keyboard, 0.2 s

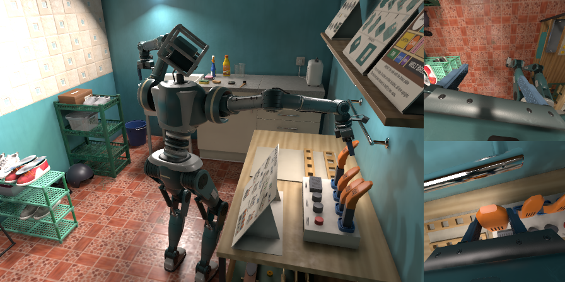R 603 614 1175, 35 93 -9, -25 0 -97, 53. L -439 458 1952, 0 100 0, 87 0 -49, 110. Base. Camera 870, -1 43 90, 100 3 0

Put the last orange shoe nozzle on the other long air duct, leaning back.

R> f5 x10
